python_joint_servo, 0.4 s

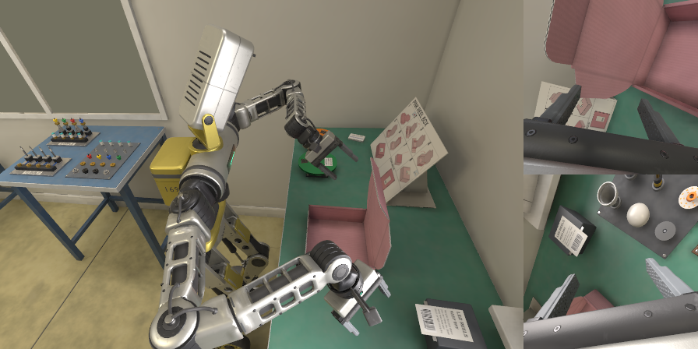R joints 107 80 -100 111 -100 72 -97, 477 -383 204, 48 -1 -88, -67 -65 -35, 100. L joints 97 40 -88 129 48 -76 2, 469 60 256, 75 -25 -61, -64 -6 -76, 85. Torso joints 407. Base. Camera 318 -682 858, -13 75 -64, 99 10 -8
right.servo_j([1.866, 1.388, -1.739, 1.933, -1.754, 1.250, -1.695])
right.gripper.move(0.100)
left.servo_j([1.696, 0.704, -1.530, 2.259, 0.839, -1.333, 0.032])
left.gripper.move(0.085)
torso.move(0.407)
base.move(0.000, 0.000, 0.000)

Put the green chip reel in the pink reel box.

right.servo_j([1.863, 1.384, -1.740, 1.926, -1.754, 1.246, -1.697])
left.servo_j([1.696, 0.706, -1.531, 2.259, 0.840, -1.332, 0.029])
base.move(-0.052, -0.004, 0.162)
